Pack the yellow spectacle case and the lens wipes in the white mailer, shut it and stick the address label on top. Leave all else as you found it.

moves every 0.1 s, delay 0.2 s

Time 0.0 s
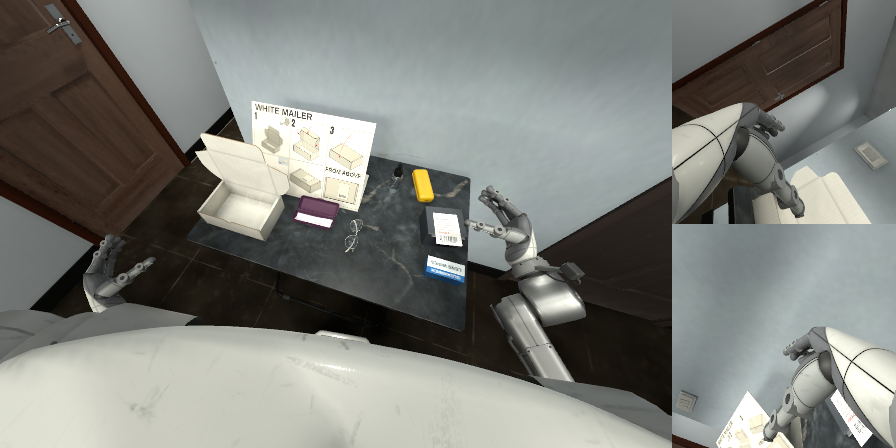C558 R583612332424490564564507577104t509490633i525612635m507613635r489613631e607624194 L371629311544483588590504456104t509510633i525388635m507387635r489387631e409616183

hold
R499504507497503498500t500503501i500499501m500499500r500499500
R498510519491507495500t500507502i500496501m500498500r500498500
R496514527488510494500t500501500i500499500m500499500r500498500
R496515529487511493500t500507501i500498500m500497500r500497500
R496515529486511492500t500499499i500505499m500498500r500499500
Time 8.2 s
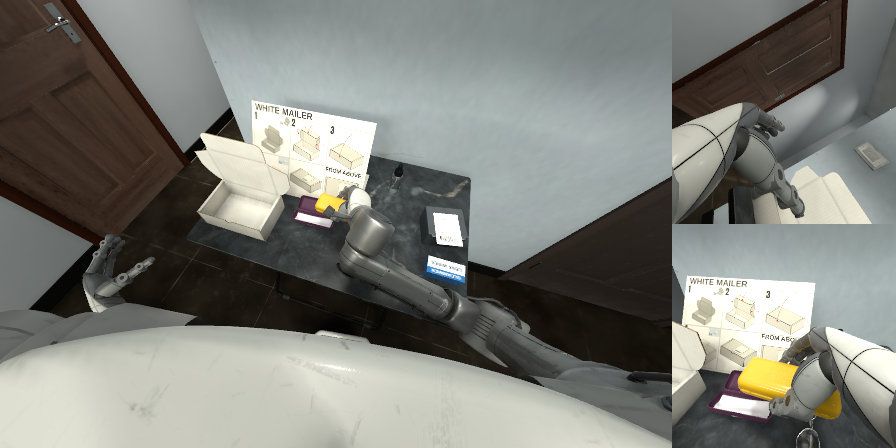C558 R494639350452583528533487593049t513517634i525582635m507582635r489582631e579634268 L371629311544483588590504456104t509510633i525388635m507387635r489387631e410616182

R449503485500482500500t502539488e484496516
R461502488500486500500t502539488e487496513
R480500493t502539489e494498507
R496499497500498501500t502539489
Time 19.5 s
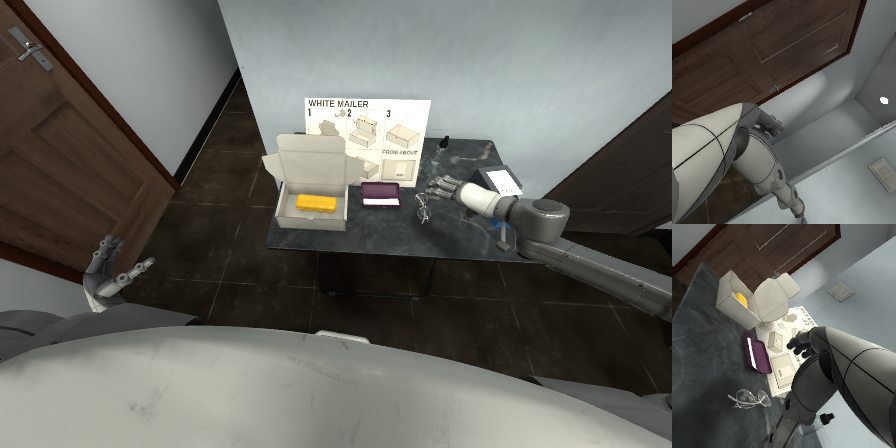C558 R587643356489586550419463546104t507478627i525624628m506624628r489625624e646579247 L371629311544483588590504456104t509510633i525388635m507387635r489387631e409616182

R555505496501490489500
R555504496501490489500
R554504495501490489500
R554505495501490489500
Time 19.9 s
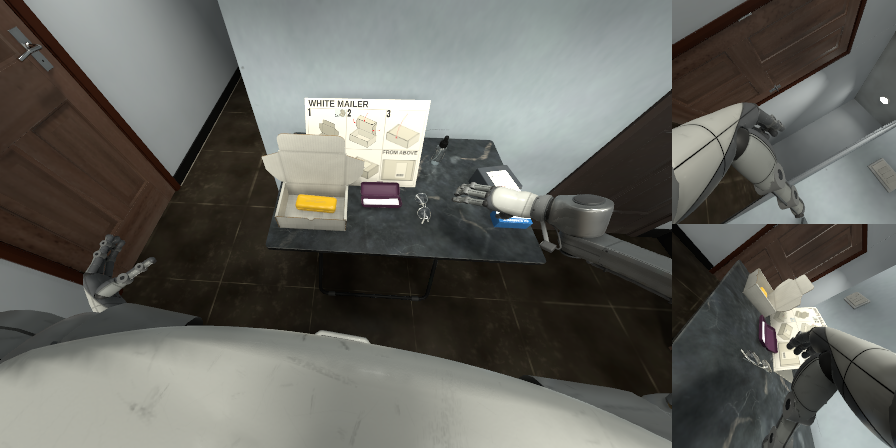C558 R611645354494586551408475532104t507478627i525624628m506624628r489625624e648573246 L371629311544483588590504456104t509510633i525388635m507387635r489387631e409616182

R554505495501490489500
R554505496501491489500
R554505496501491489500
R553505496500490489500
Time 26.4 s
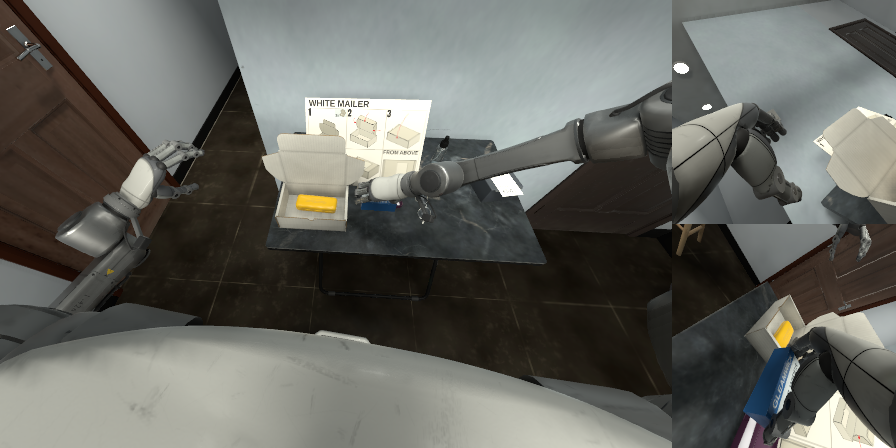C558 R525645363504590544400500509104t508487632i525615634m507608636r489608632e604538316 L411605356542555573460583461080t511496634i525398636m506401635r489400631e362603227

R448496495499500500500t498530503e439485521 L510492507502503511500t499507499i500500499m500498500
R446498495t498530503e438489517 L505496501501501504500i500498498
R446499495t498530503i498478505e441493512 Li500502500
R447500496t498530503e444497508 Li500504500
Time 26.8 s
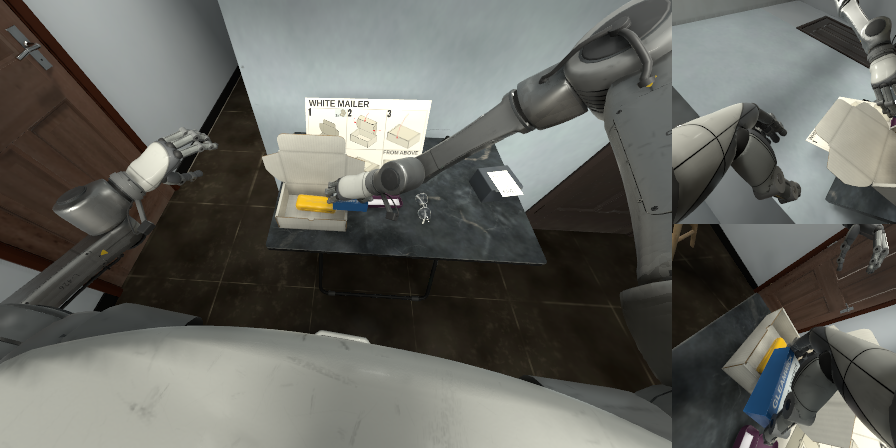C558 R502645361504590542400500509104t508487632i525615634m507608636r489608632e578531325 L415603360535559573445576465079t511495634i525398636m506402635r489401631e356596234

R447501496500500501500t498530503e445501505
R450502497t498530503i499478505e450503502
R469501497t498530503 L501499499
R489499498t498530503
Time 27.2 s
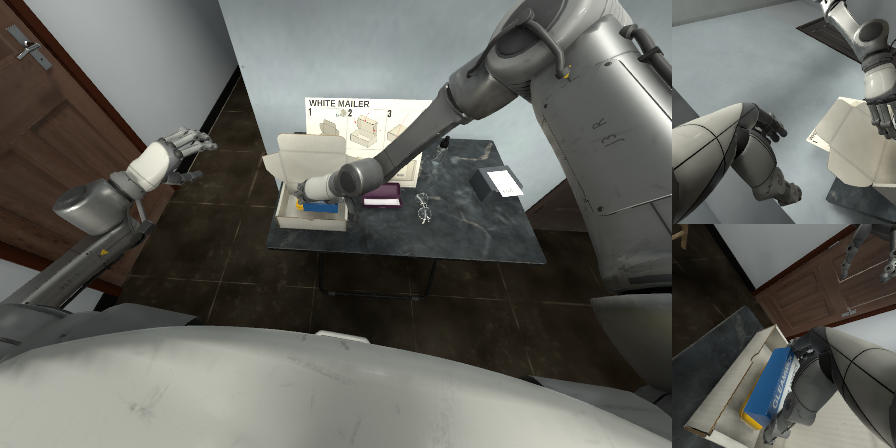C558 R480646361504591542400500509104t508487632i525615634m506608636r489608632e554530328 L415603360535559573445576465078t511496634i525402636m506402635r489401631e356597235

Rt498530503
Rt497530503
Rt497529503
Rt497529503
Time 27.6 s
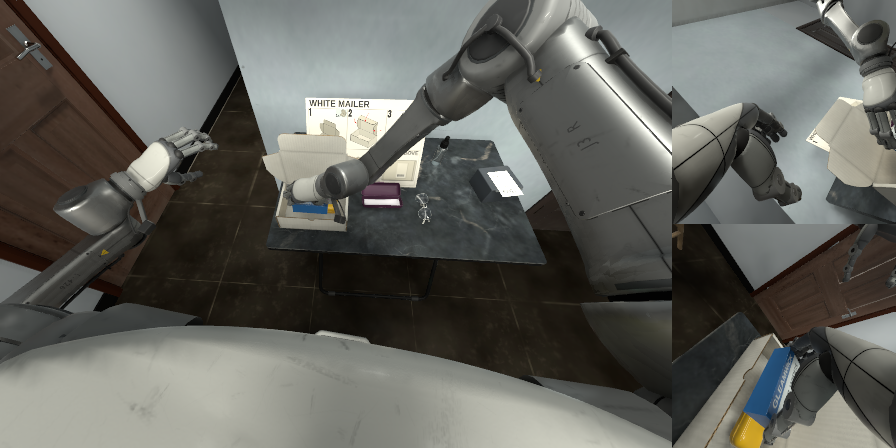C558 R477646360504591542400500509104t508487632i525615634m507608636r489608632e552530328 L415603360535559573445576465078t511496634i525402636m506402635r489401631e356597235

Rt497529503
Rt497529503 L501498498
R502499499t497529503
Rt497529503i499479505
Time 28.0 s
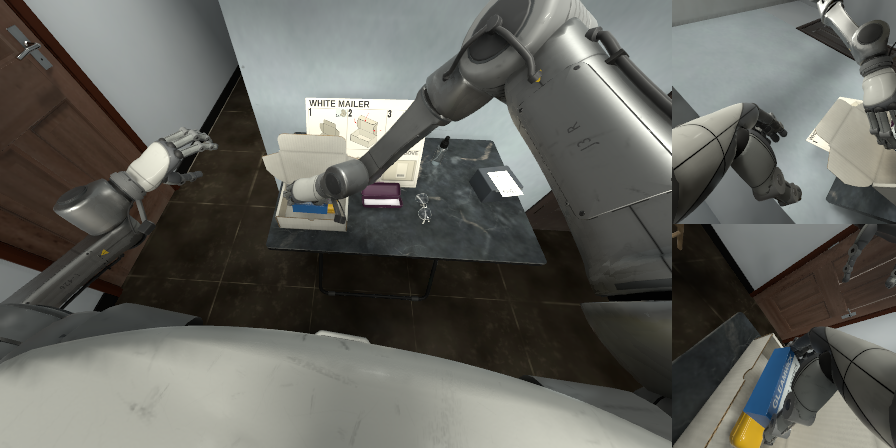C558 R477646360504591542400500509104t508487632i525615634m507608636r489608632e552530328 L415603360535559573445576465078t511496634i525402636m506402635r489401631e356597234

Rt497529503
Rt497529503
R500505500497500500500t497529503 L500499499
R500518503493501500500t497529503 L500499500
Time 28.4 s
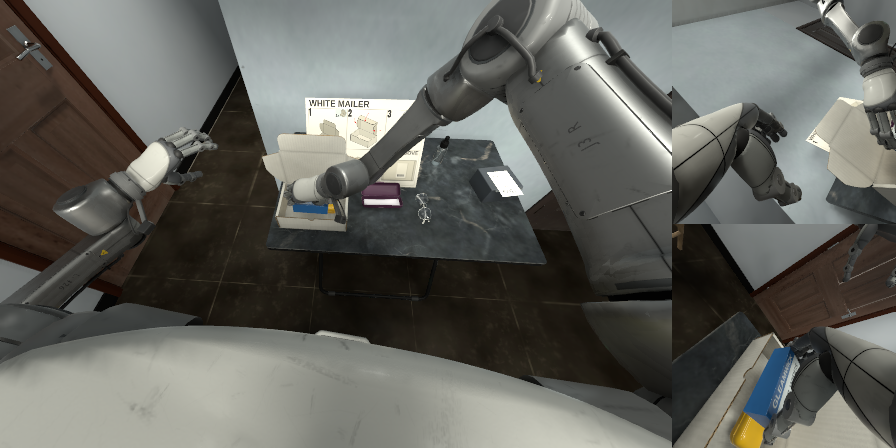C558 R477646360504591542400500509104t508487632i525615634m507608636r489608632e552531328 L415603360535559573445576465078t511496634i525402636m506402635r489401631e356596234

R502527505492501501500t497529503
R502528504494500501500t497529503
R502525501497500501500t497529503
R500521500t497529503
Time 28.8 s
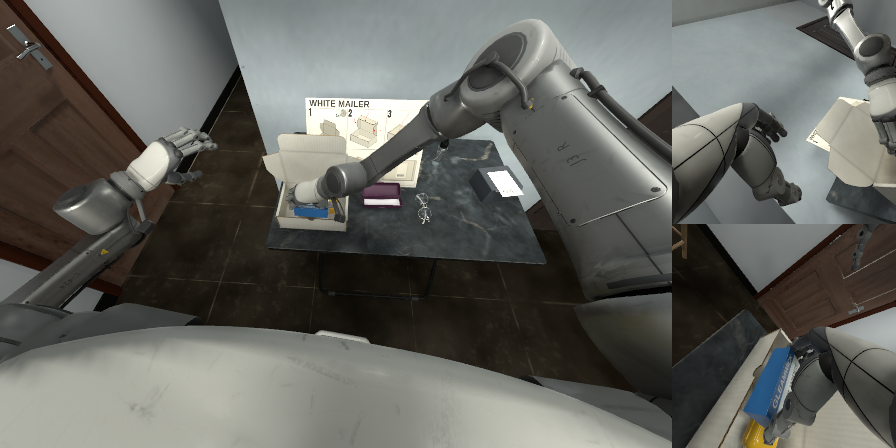C558 R477656362504594533400500510104t508487632i525615634m507608636r489608632e558545329 L415603360535559573445576465078t511496634i525402636m506402635r489401631e356596235

R500517500501500500500t497529503
R500514501502500500500t497529503
R501512503503500500500t497529503
R501511503t497529503
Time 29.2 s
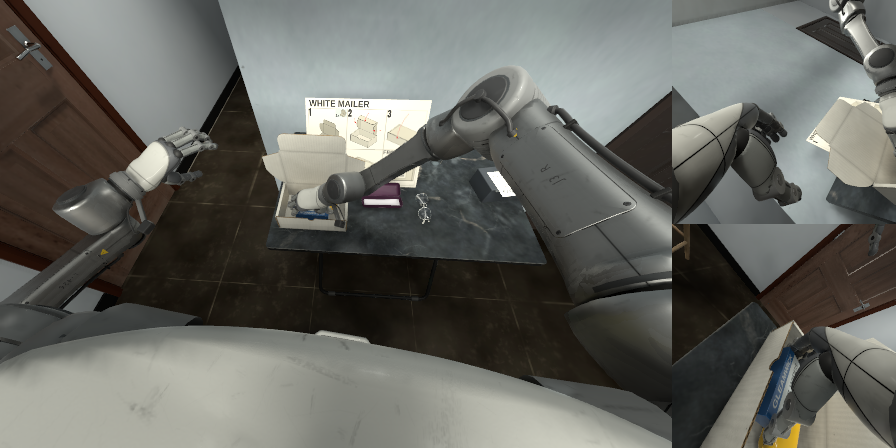C558 R477664363504594533400500510104t508487632i525615634m507608636r489608632e559554328 L415603360535559573445576465078t511496634i525402636m506402635r489401631e356596235

R502508502502499500500t498514502i499489503m500495500r500497501
Rt500499500i500499500m500499500r500500501
Ri500501500m500501500r500500501
Rr500499500
